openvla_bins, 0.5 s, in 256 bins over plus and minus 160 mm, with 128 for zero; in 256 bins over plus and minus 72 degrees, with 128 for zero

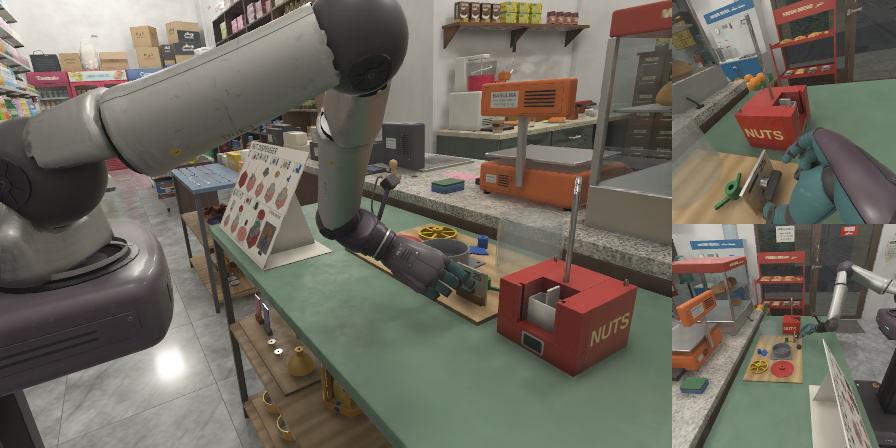R 212 97 705, 70 46 55, 50 24 -83, 36, tips 15 12 124, 15 81 126, 6 44 74, -10 41 66, -21 39 59. Base. Camera 391, -7 -95 -31

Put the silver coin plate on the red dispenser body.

137 138 136 128 128 128 70 128 128 128 128 125 128 128 128 129 128 128 128 128 127 129 128 128 128
